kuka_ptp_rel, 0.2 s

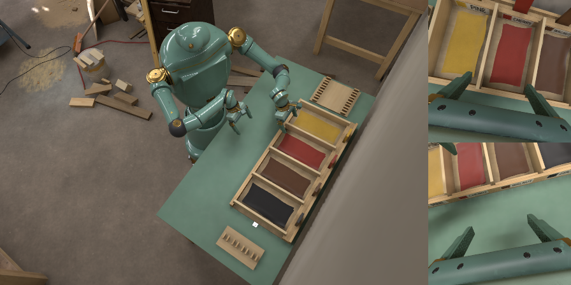R joints 99 15 -92 115 90 -99 109, 461 37 968, 44 19 -88, 40 -92 0, 110. L joints 65 29 -41 99 93 -144 118, 592 238 971, 38 16 -91, 40 -92 0, 110. Torso joints 286. Base. Camera 1153 -427 2396, -43 17 -89, 53 85 -9

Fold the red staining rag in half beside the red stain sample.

R: PTP_REL {A1 -0.07, A2 0.06, A3 0.03, A4 -0.10, A5 -0.04, A6 0.08, A7 -0.19}
L: PTP_REL {A1 0.01, A2 -0.13, A3 0.02, A4 -0.21, A5 -0.17, A6 0.08, A7 -0.17}
L: GRIP(109.7)
SET_base({forward -51.3, left -20.2, turn_left 0.02})
